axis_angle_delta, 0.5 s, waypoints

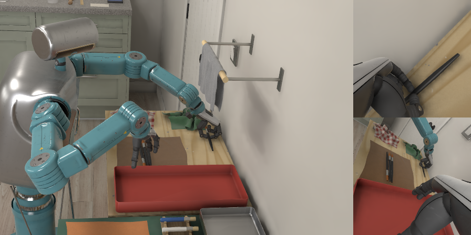R 401 -326 172, 0 0 -100, 57 82 -1, 96, tips 15 -12 123, 21 106 124, 4 106 125. L 717 85 -4, 0 0 -100, -100 6 0, 0, tips 18 -35 106, 19 -56 108, 6 -44 64. Base. Camera 262 -1662 1019, 15 87 -46, 99 -14 8

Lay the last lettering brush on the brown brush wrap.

right position: 0.0 0.0 0.0; thumb: 0.0 0.0 0.0
left position: -0.6 -1.3 2.3; gripper: 0.0; thumb: 0.1 -0.3 -0.2; index: 0.1 0.3 -0.2; middle: 0.0 -0.1 -0.1
